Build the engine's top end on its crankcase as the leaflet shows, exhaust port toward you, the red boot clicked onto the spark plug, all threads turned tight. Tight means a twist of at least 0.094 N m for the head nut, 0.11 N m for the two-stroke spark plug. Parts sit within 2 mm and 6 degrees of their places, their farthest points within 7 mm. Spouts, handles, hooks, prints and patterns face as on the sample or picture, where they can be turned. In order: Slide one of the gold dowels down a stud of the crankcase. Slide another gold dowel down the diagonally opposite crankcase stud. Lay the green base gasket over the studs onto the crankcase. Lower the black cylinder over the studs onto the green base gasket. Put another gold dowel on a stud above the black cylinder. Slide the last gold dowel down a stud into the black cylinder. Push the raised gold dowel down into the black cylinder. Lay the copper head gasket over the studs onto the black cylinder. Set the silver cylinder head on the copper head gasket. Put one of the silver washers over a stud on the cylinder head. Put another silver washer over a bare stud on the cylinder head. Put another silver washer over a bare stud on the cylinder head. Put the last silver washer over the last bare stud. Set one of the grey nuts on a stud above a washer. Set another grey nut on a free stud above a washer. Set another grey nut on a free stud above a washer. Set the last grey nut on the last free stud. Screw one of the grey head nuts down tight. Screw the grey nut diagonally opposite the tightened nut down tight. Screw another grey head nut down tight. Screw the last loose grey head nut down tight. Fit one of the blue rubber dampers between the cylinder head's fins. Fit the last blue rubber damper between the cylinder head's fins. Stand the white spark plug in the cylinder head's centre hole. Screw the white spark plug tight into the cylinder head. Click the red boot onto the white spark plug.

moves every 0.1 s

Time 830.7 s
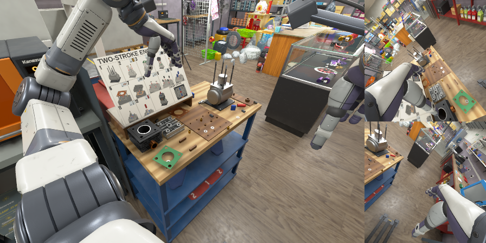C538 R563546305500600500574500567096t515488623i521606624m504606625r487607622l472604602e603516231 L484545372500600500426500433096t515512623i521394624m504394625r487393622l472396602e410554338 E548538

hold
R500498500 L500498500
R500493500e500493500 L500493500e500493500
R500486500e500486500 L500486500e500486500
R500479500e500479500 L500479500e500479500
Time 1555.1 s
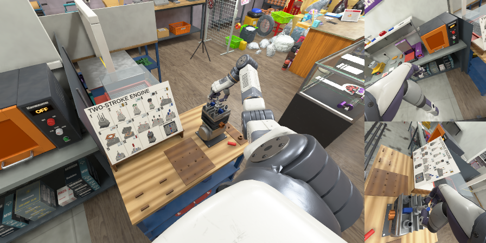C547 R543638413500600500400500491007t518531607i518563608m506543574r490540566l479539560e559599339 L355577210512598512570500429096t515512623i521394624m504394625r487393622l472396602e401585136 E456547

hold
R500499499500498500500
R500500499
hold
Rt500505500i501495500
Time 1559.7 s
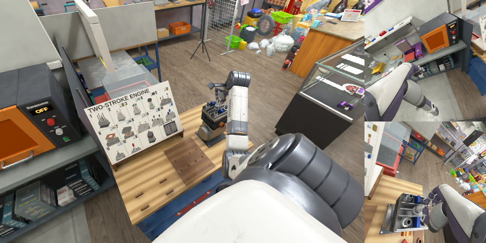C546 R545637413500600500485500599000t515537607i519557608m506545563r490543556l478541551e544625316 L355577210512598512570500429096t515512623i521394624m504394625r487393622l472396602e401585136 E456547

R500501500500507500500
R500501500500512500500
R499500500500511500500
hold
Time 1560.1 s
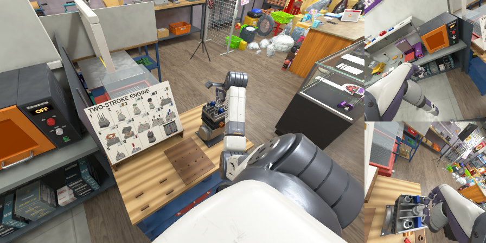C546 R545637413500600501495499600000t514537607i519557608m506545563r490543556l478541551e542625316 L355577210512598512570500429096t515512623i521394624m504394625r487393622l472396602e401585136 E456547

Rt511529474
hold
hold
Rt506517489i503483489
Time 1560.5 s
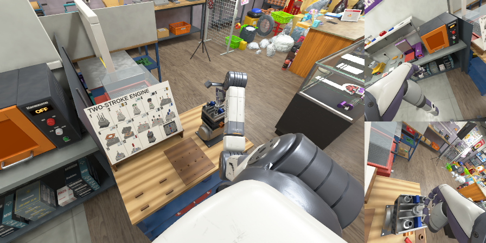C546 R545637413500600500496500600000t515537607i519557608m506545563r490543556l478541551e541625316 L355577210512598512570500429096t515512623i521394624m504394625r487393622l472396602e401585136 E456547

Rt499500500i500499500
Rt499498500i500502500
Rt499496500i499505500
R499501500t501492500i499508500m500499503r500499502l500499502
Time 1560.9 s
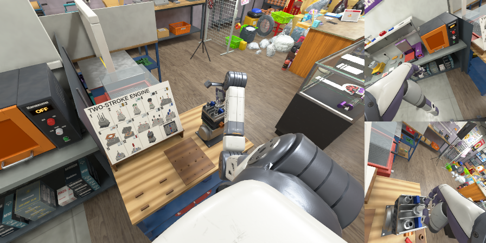C546 R544637413500600500496500600004t514533607i518560608m506545563r490543556l478541551e542625316 L355577210512598512570500429096t515512623i521394624m504394625r487393622l472396602e401585136 E456547

Rt503493500m500499506r500497503l501497503
Rt503497500i500503500m500500506r500498506l501498505
Rt502501500m500500506r500499504
R501498500i500499500m500499505
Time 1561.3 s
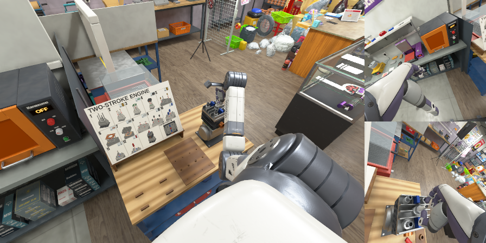C547 R544637413500600500497500600011t517529607i518564608m506545570r490540561l479539556e541625316 L355577210512598512570500429096t515512623i521394624m504394625r487393622l472396602e401585136 E456547

R500495500m500499504r500500502l500500502
R500491500r500500502
R500488500r500500502l500500502
R500487500m500500501r500500502
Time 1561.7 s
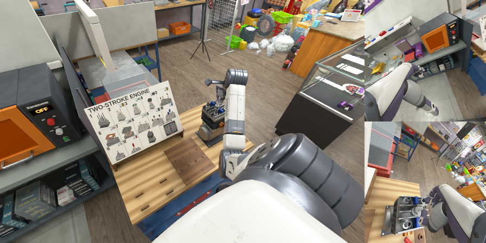C546 R545634413500600500497500600009t517530607i518564608m506544574r490540564l478539558e542625317 L355577210512598512570500429096t515512623i521394624m504394625r487393622l472396602e401585136 E456547

R500489500r500500502l500500502
R500493500r500500502
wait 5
R500501500
hold
hold
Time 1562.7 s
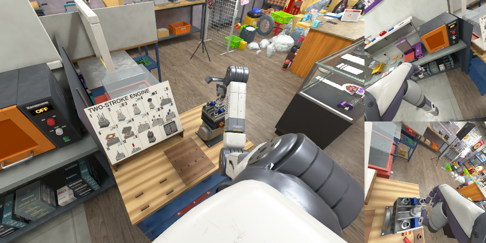C546 R544631413500600500497500600009t517530607i518564608m506543574r490540566l478539560e542624318 L355577210512598512570500429096t515512623i521394624m504394625r487393622l472396602e401585136 E456547

R500498500500501500500
R500495500500502500500
R500495500500507500500
R499497500500513500500
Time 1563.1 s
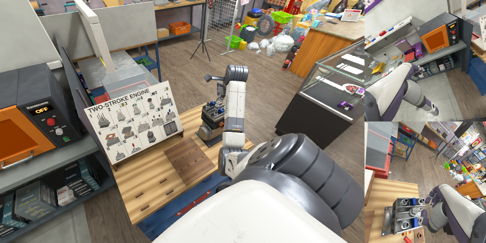C546 R545630413500600500500500600009t517530607i518564608m506543574r490540566l478539560e541624319 L355577210512598512570500429096t515512623i521394624m504394625r487393622l472396602e401585136 E456547

R499500499500521500500
R499501499500527500500
R499501499500530500500
R499500500499531499500
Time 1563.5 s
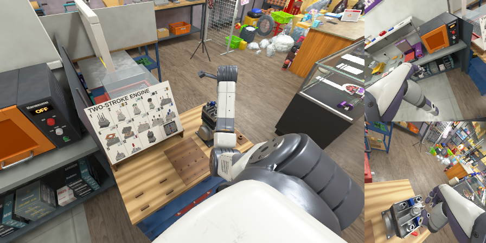C546 R544630412499600501536500593009t517530607i518564608m506543574r490540566l478539560e534624318 L355577210512598512570500429096t515512623i521394624m504394625r487393622l472396602e401585136 E456547

R498501500499531499500
R499501500500532499500
R499501500500531500500
R499500500500529500500
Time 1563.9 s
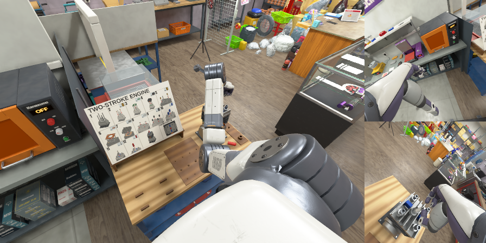C546 R544631412500600500571500570009t517530607i518564608m506543574r490540566l478539560e525622321 L355577210512598512570500429096t515512623i521394624m504394625r487393622l472396602e401585136 E456547

R499500500500524500500
R499501500500520499500
R500500500499514499500
R500500500499509500500
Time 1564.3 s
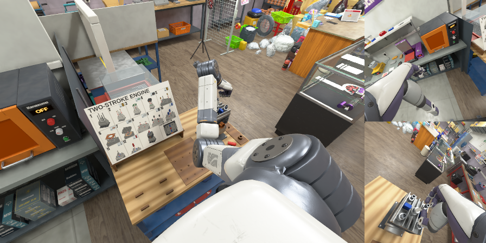C546 R544631412500600500586500551009t517530607i518564608m506543574r490540566l478539560e520618324 L355577210512598512570500429096t515512623i521394624m504394625r487393622l472396602e401585136 E456547

hold
hold
R500500500500500500500
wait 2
Rt501500501i499501502
Rt501493509i499510511m499501512
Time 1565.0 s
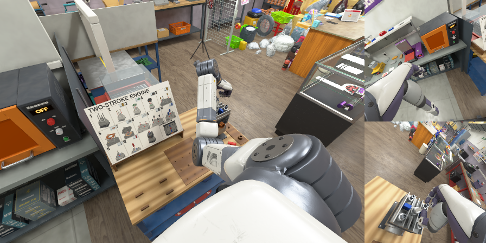C546 R544631412500600500587500549009t518530608i517565610m506543575r490540566l478539560e520618325 L355577210512598512570500429096t515512623i521394624m504394625r487393622l472396602e401585136 E456547

Rt501478517i499524517m498510532
Rt501466515i502534513m498538546
Rt500467507i505527505m501559536
Rt497481500i506513500m502550517
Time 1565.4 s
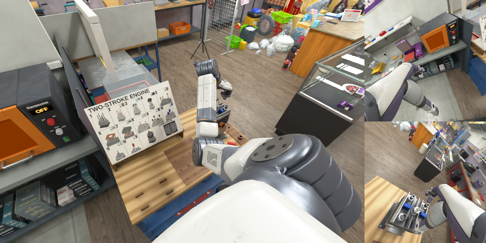C546 R544631412500600500587500549077t519497625i519599626m504578623r490540566l478539560e520618325 L355577210512598512570500429096t515512623i521394624m504394625r487393622l472396602e401585136 E456547

Rt497491498i505506498m502528502
hold
hold
Rt499504501i500498500m500495500
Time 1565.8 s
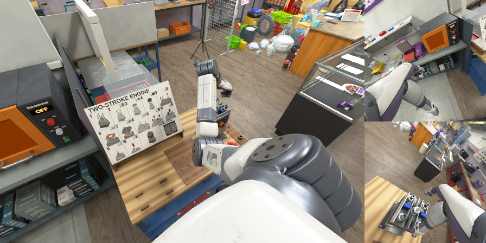C546 R544631412500600500587500549096t516488623i523601626m506606625r490540566l478539560e520618325 L355577210512598512570500429096t515512623i521394624m504394625r487393622l472396602e401585136 E456547

Rt499511501i500491500m500488500
Rt500513501m500488500
Rt500512500i501495498m500488500
Rt500511500i501493499m500488500
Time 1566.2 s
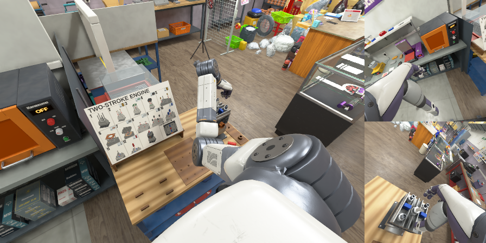C546 R544631412500600500587500549075t515502624i523592626m506592625r490540566l478539560e520618325 L355577210512598512570500429096t515512623i521394624m504394625r487393622l472396602e401585136 E456547

Rt500512500i500489500m500488500
Rt500512500i500488500m500488500
Rt500511500i500488500m500488500
Rt500510500i500488500m500488500
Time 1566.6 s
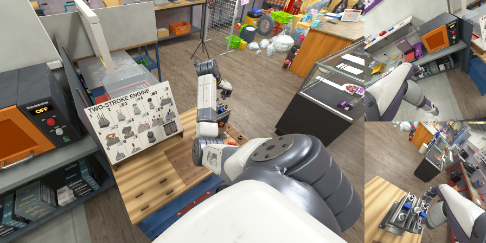C546 R544631412500600500587500549047t515516625i524578625m506577625r490540566l478539560e520618325 L355577210512598512570500429096t515512623i521394624m504394625r487393622l472396602e401585136 E456547

Rt500509500i500493500m500495500
Rt500502500i500494500m500496500
Rt500503500
Rt501507498i499495499m500495499r500500499l501500499
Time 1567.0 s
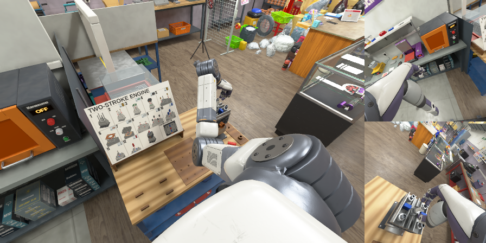C546 R544631412500600500587500549031t515523625i524569626m506569625r490540566l478539560e520618325 L355577210512598512570500429096t515512623i521394624m504394625r487393622l472396602e401585136 E456547

Rt500503500i500499500m500499500r500499500l501500500
Rt500509498i500495499m500495499r500500499l500500499
Rt499498500i500501500m500501500r500500501l500501500
hold
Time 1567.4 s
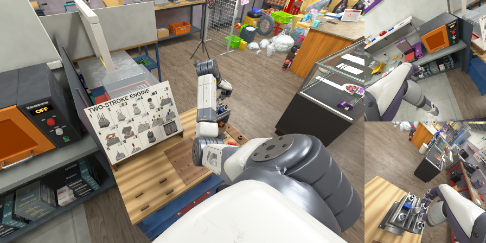C546 R544631412500600500587500549023t515528623i523566625m506566625r490540566l479539559e520618325 L355577210512598512570500429096t515512623i521394624m504394625r487393622l472396602e401585136 E456547

Rt500496501l500500501
Rt500498501
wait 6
R500501500
R500503500
R500505500
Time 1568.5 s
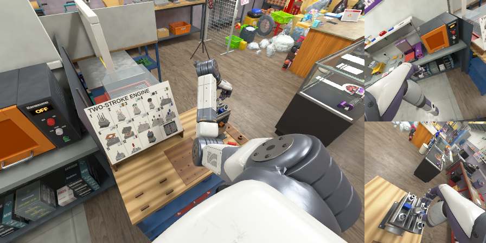C546 R544631412500600500587500549028t515525624i523568625m506568625r490540566l478539560e520618324 L355577210512598512570500429096t515512623i521394624m504394625r487393622l472396602e401585136 E456547

R500506500
R500506500
R500506500
R500505500
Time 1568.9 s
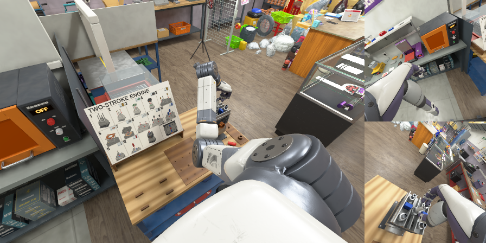C546 R544633412500600499587500549028t515525624i523568625m506568625r490540566l478539560e520619324 L355577210512598512570500429096t515512623i521394624m504394625r487393622l472396602e401585136 E456547

R500504500
hold
hold
hold
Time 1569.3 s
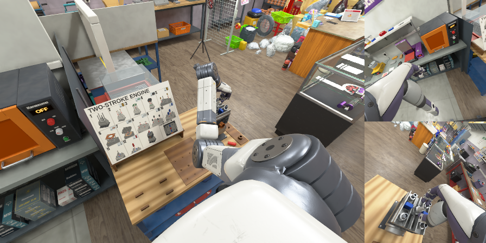C546 R544634412500600500587500549028t515525624i523568625m506568625r490540566l478539560e520619323 L355577210512598512570500429096t515512623i521394624m504394625r487393622l472396602e401585136 E456547

R500505500
R500510500
R500515500
R500515500
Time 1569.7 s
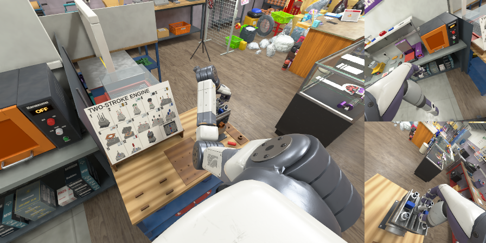C546 R544638412500600499587500549028t515525624i523568625m506568625r490540566l478539560e520620322 L355577210512598512570500429096t515512623i521394624m504394625r487393622l472396602e401585136 E456547

R500514500501500500500
R500511500
R500507500
hold
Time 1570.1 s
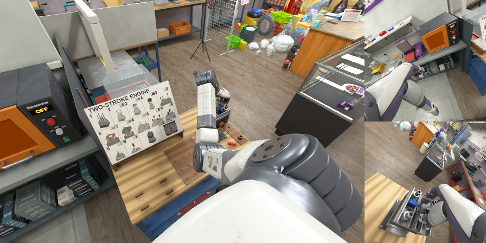C546 R544642412500600500587500549028t515525624i523568625m506568625r490540566l478539560e520621321 L355577210512598512570500429096t515512623i521394624m504394625r487393622l472396602e401585136 E456547

hold
hold
Rt500506500i500490500m500490500
R500500500500501500500
Rt500505500i500495500m500495500
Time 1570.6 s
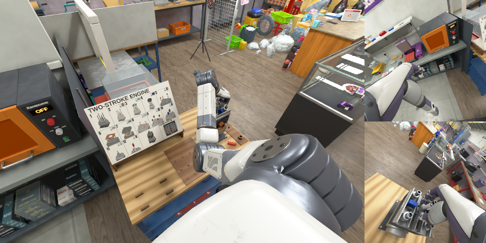C547 R544642412500600501587499549017t515529625i524562626m506562626r490540566l478539560e520621321 L355577210512598512570500429096t515512623i521394624m504394625r487393622l472396602e401585136 E456547

Rt500504500i500501500m500502500
Rt502520493i498489496m500490495r500500498l501500498
R499500499500501500500t505538482i497479492m499479490r500500497l501500497
Rt507546472i495472487m498472485r500500497
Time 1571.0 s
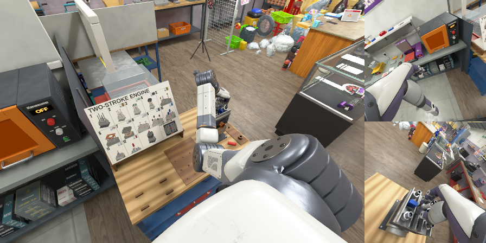C547 R544642412500600500588500548012t515533624i525559625m508563625r490540564l479539558e520621321 L355577210512598512570500429096t515512623i521394624m504394625r487393622l472396602e401585136 E456547

Rt507544473i495475488m497473485r500500497l501500497
R500500500500501500500t507542476i494478490r500500497
R500499499500503500500t506538479i495481491m498477488r500500497l501500498
R500499499500512500500t506534483i496483493m498479490r500500497l500500498
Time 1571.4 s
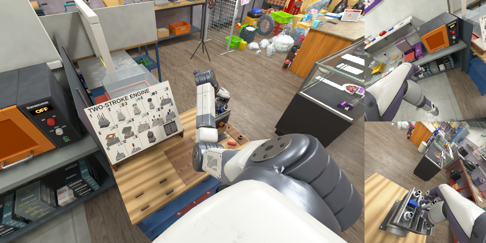C547 R544642412500600500589499546011t515534624i527557625m506563625r490540561l480539555e520620321 L355577210512598512570500429096t515512623i521394624m504394625r487393622l472396602e401584136 E456547

R500500500500519500500t505528487i495487495m499482492l500500498
R500499500500517500500t504523491i495489496m500485494r500501497l500500498
Rt505518493i495490496m501488495l500501498
Rt506515495i496491497m500488496
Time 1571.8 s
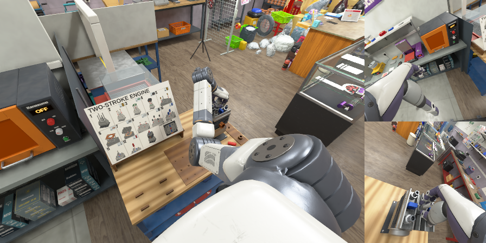C547 R544642412501600500596499529011t512534623i525558625m505562626r491541558l479540552e517617324 L355577209512598512570500429096t515512623i521394624m504394625r487393622l472396602e401584136 E456547

R501500499t506513496i496492497m501489496r499501499l500501499
Rt507514495r499501499l500501499
R501500499500504501500t507516495i497491497m501488495
R501500499500510501500t507518493i497490496m500487494r500501499l500501499
